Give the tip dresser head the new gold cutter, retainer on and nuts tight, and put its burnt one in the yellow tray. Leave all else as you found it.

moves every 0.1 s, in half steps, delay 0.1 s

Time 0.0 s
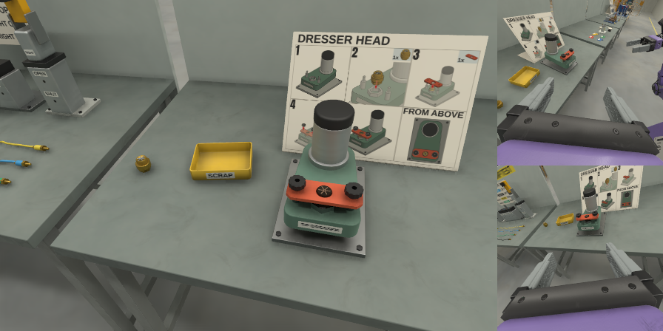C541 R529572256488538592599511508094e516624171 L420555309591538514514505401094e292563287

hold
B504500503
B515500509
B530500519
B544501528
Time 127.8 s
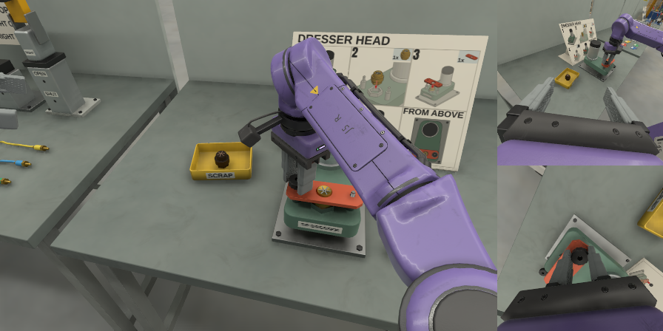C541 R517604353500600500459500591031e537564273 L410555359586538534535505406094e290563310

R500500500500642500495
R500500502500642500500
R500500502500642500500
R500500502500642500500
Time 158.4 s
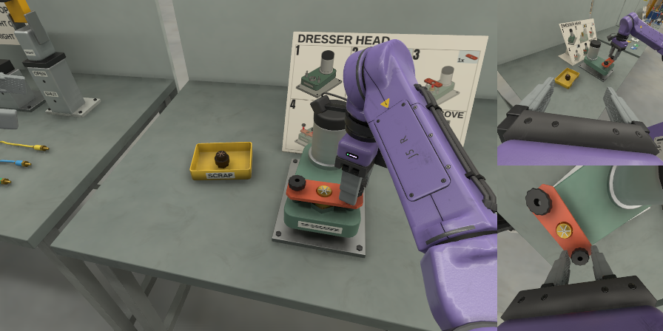C541 R541603346500600500553500585041e540572266 L410555359586538534535505406094e290563310

R500500500500358500500
R500500500498366500500
R500500500498408500500
R498500500500464500485
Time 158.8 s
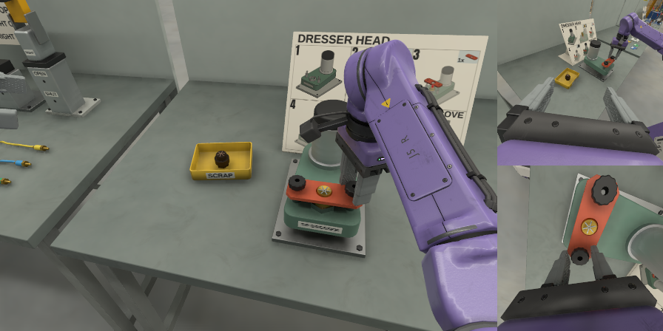C541 R541603346500600500469500595041e540571265 L410555359586538534535505406094e290563310

R500500500500540500500
R500498500500596500500
R500500500500632500500
R500500500500642500500
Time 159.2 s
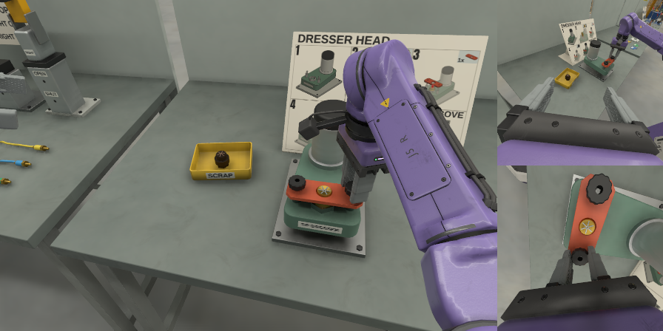C541 R541604346500600500507500600031e540572266 L410555359586538534535505406094e290563310

R500500500500642500495
R500500500500642500500
R500500500500642500500
R500500500500642500500
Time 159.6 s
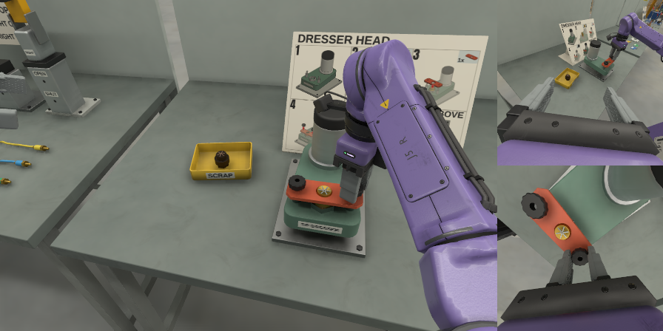C541 R541604346500600500576500565031e540573266 L410555359586538534535505406094e290563310

R500500500500642500500
R500500500500642500500
R500500500500642500500
R500500500500642500500
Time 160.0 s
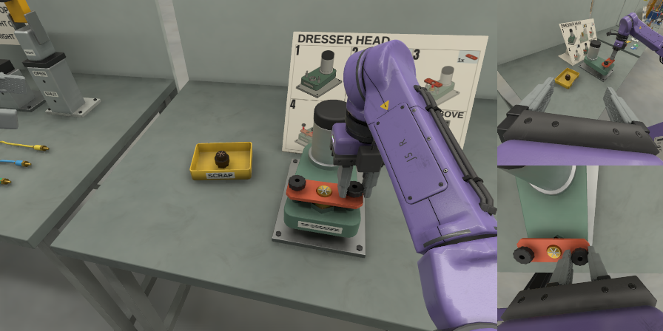C541 R541604346500600500598500481031e541574266 L410555359586538534535505406094e290563310

R500500500500642498500
R500500500500642498500
R500500500500642500500e500500498
R500500500500642500500
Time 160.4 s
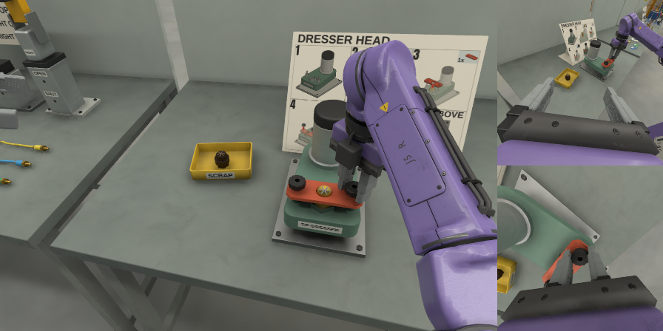C541 R541604346500600500546500411031e541576267 L410555359586538534535505406094e290563310

R500500500500642500500
R500500500500642500500e500498502
R500500500500642500500
R500500500500642500500
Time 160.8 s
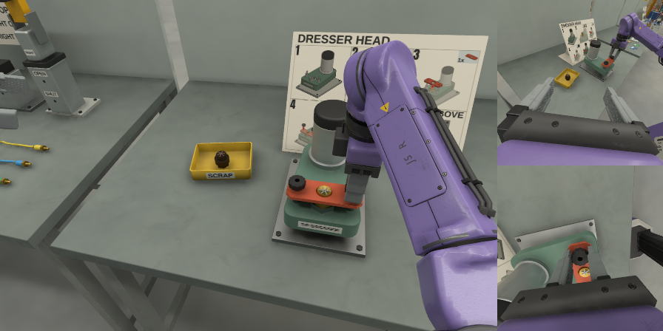C541 R541604346500600500459500409031e541576267 L410555359586538534535505406094e290563310

R500500500500642500500e500498502
R500500500500642500500
R500500500500642500500
R500500500500634500500
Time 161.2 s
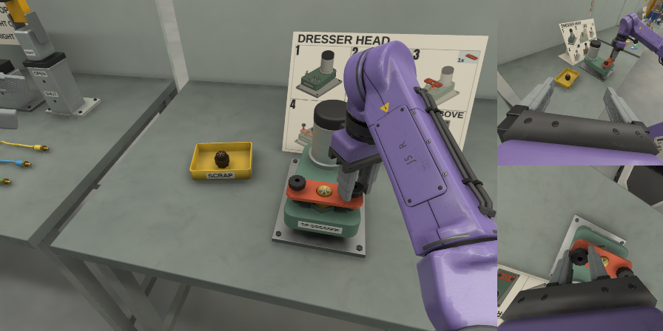C541 R541604346500600500401500486031e541576267 L410555359586538534535505406094e290563310

R500500500500592500500
R500500500500544500500
hold
hold
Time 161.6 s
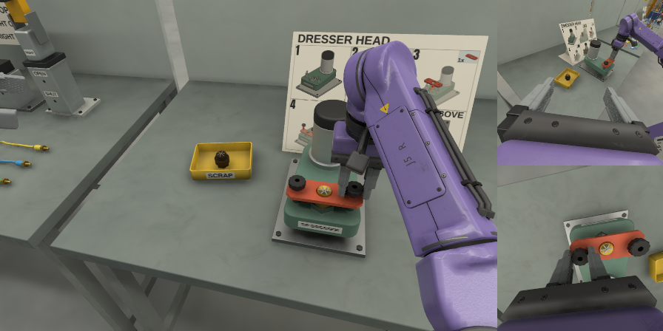C541 R541604346500600500403500526031e541577267 L410555359586538534535505406094e290563310

hold
R500500500500450500515
R500500500500400500510
R500500500500364500500
R500498500500360498500
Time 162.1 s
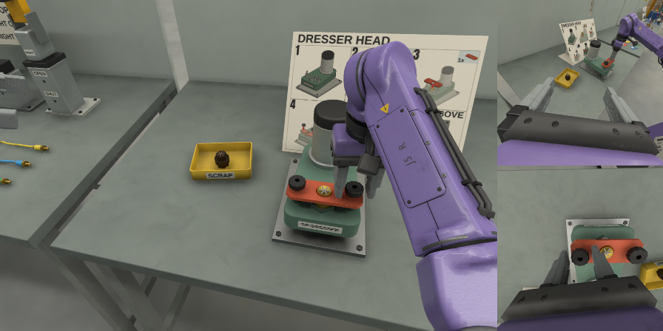C541 R541604346500600500400500500041e541576267 L410555359586538534535505406094e290563310

R500498500500358498500
R500500500500358500500
R500500500500358500500
R500500500500358500500
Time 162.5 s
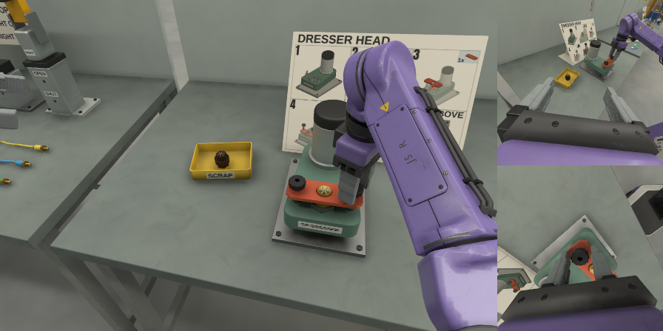C541 R541604346500600500438500422041e541575266 L410555359586538534535505406094e290563310

R498498500500358500500
R500498500500358498500
R500500500500358500500
R500500500500358500500
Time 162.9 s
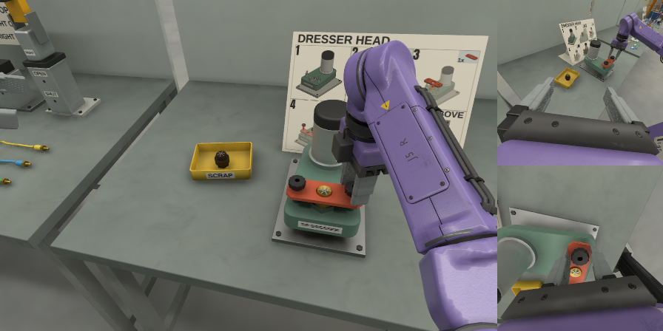C541 R541604346500600500533500406041e540573266 L410555359586538534535505406094e290563310

R500500500500358500500
R500500500500360500500
R500500500500360500500
R500500500500358500500
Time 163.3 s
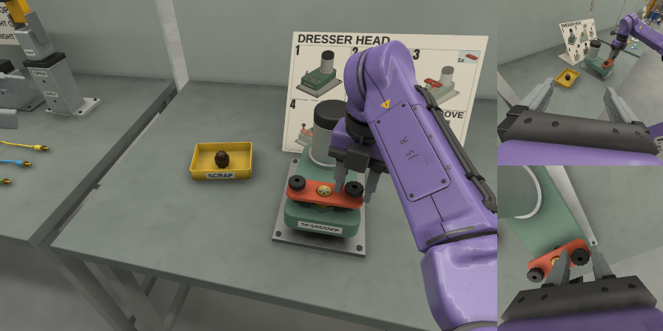C541 R541604346500600500590500457041e540572266 L410555359586538534535505406094e290563310

R500498500500358500500e502506502
R500500500500358500500
R500500500500358500500
R500500500500358500500
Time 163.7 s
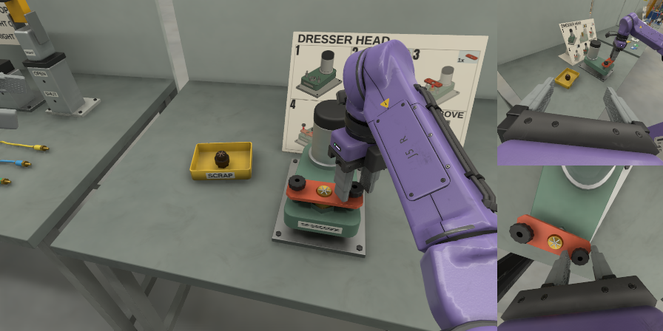C541 R541604346500600500584500553041e540572266 L410555359586538534535505406094e290563310

R500498500500358500500e500500500
R500500500500358500500
R500500500500358500500
R500500498500366500500
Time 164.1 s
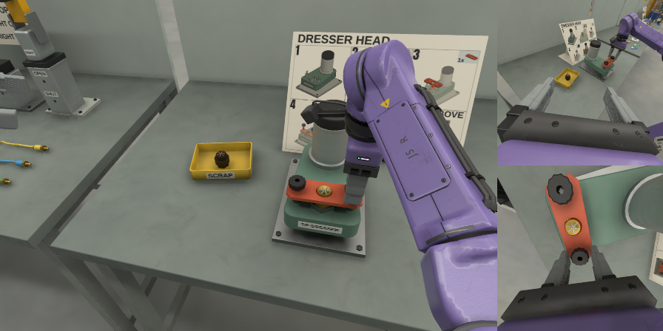C541 R541604346500600500522500598041e540572265 L410555359586538534535505406094e290563310

R500498500500408500500
R498500500498464500486
R500500500500540500500
R500500500500596500500
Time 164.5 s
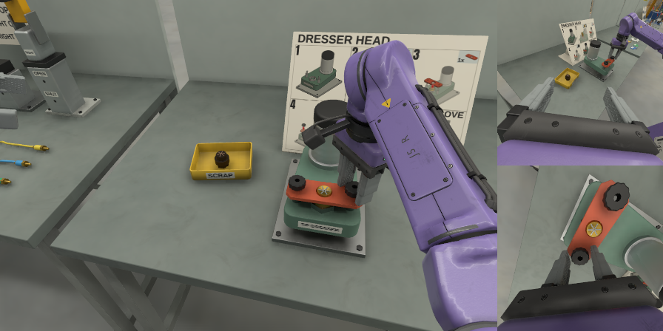C541 R541604346500600500461500592032e540571265 L410555359586538534535505406094e290563310

R500500500500632500500e503516505
R500500500500640500500
R500500500500642500495
R500500500500642500500
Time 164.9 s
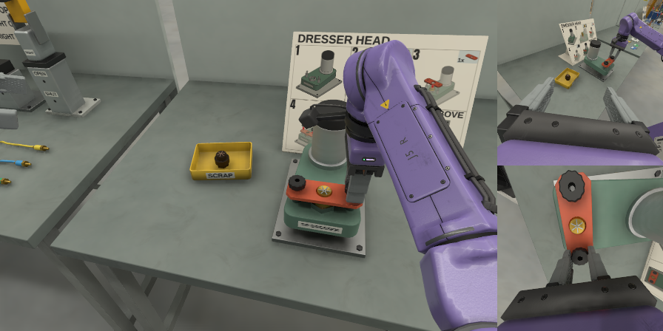C541 R541604346500600500540500592030e540573266 L410555359586538534535505406094e290563310

R500500500500642500500
R500500500500642500500
R500500500500642500500
R500502500500642500500
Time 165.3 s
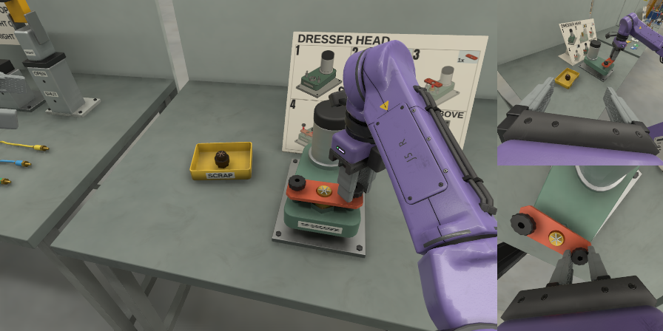C541 R541604346500600500597500526030e541575266 L410555359586538534535505406094e290563310

R500502502500642500500
R500502502500642500500
R500502502500642500500
R500502500500642500500e500498498
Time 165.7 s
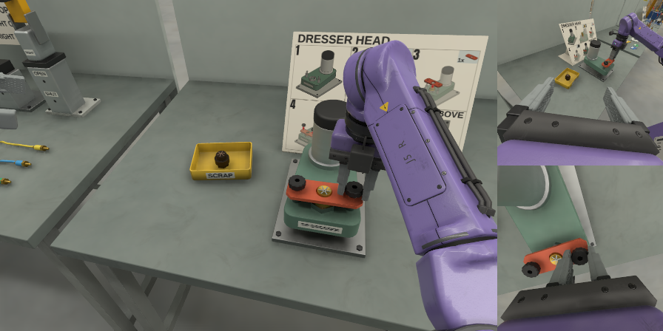C541 R541604346500600500587500450030e541576267 L410555359586538534535505406094e290563310

R500502500500642498500
R500502500500642498500
R500502500500642500500e500500500
R500502500500642500500
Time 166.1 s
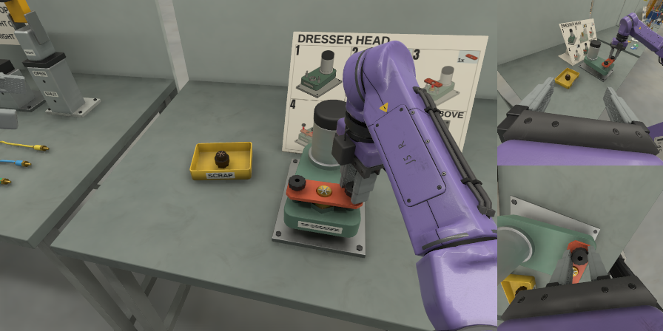C541 R541604346500600500503500400030e541576267 L410555359586538534535505406094e290563310

R500502500500642500500
R500502500500642500500e500498500
R500502500500642500500
R500502500500642500500
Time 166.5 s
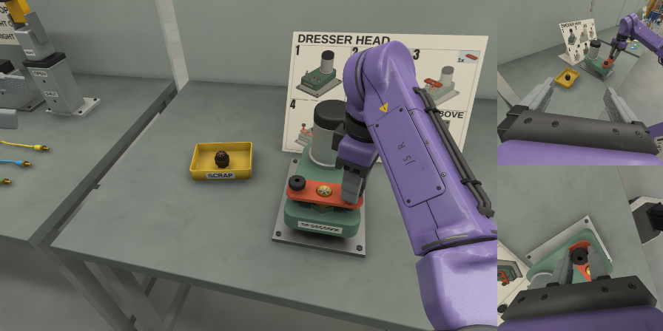C541 R541604346500600500424500435030e541575267 L410555359586538534535505406094e290563310

R500502500500642500500e500500500
R500502500500634500500
R500502500500592500500
R500502500500546500500
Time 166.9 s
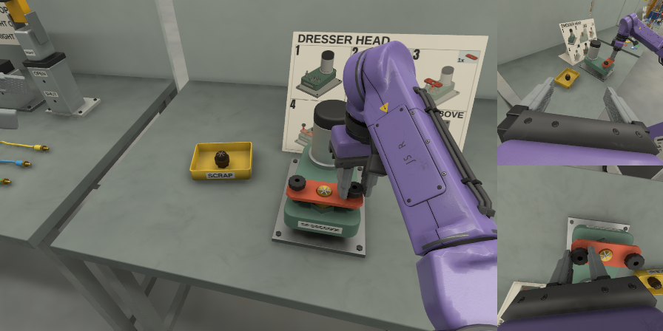C541 R541604346500600500401500516030e541576267 L410555359586538534535505406094e290563310

hold
hold
hold
R500500500500448500514
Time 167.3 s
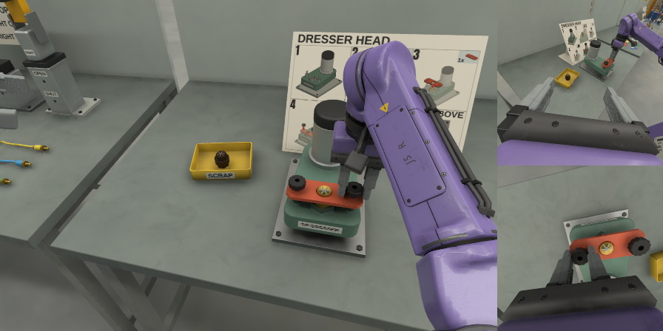C541 R541604346500600500404500527030e541576267 L410555359586538534535505406094e290563310

R500500500500398500510
R500500500500364500500
R500500500500358500500
R500500500500358500500
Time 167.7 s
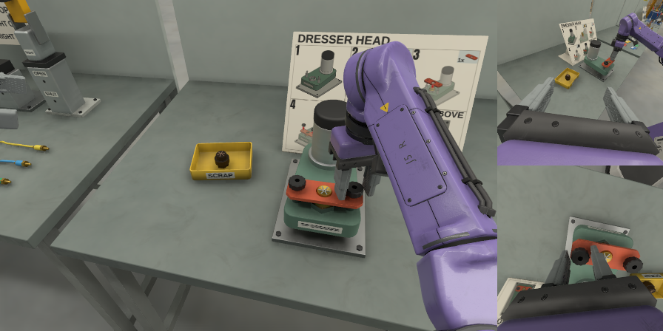C541 R541604346500600500406500467040e541575266 L410555359586538534535505406094e290563310

R500500500500358500500
R500498500500358500500
R500498500500358500500
R500500498500358500500
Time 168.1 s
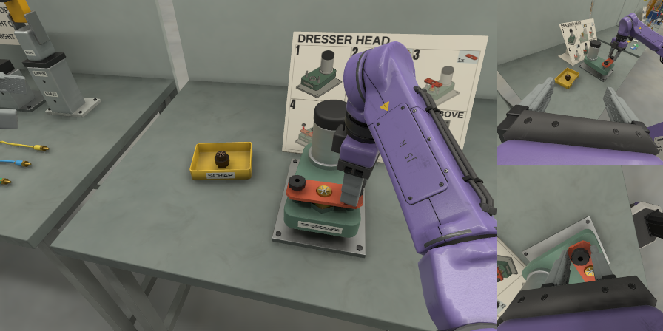C541 R541604346500600500457500410040e541574266 L410555359586538534535505406094e290563310

R500500500500358500500
R500500500500358500500
R500500500500358500500
R498500500500360500500
